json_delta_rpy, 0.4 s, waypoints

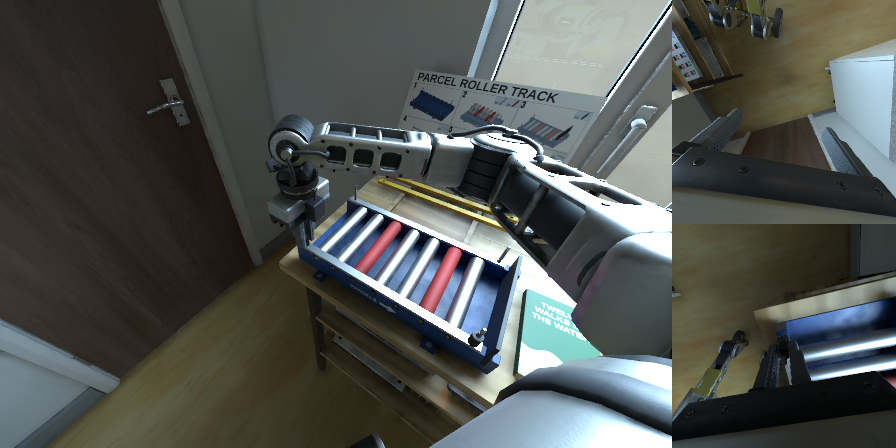R 466 -111 73, 0 0 -100, 51 -86 0, 15. L 360 329 340, 0 0 -100, 0 100 0, 110. Base. Head -23 44. Camera 116 -32 448, 67 -28 -69, -39 -92 0

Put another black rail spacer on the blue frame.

{"right": {"position": {"x": 0.0, "y": 0.0, "z": -2.0}, "rotation": {"roll": 0.0, "pitch": -0.1, "yaw": 0.0}, "grip": 0.25}, "head": {"pan": 0.1, "tilt": 0.0}}
